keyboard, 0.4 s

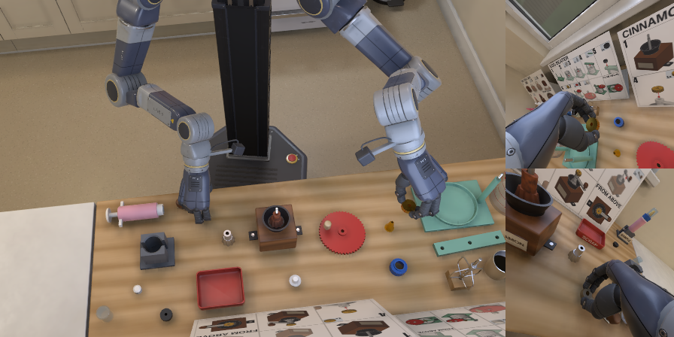R -144 1112 547, 0 100 0, -7 0 -100, 13, tips 15 32 124, 24 61 125, 6 61 125, -10 42 56, -22 41 51. L 306 886 447, 0 100 0, -64 0 77, 21, tips 15 -29 125, 24 -65 125, 7 -65 125, -11 -43 56, -22 -42 51. Base. Camera 1929, -2 85 52, 100 2 0

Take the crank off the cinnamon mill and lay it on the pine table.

R> a1 s1 z11 thumb -2 -22 5 index 1 13 2 middle 1 14 3 L> x15
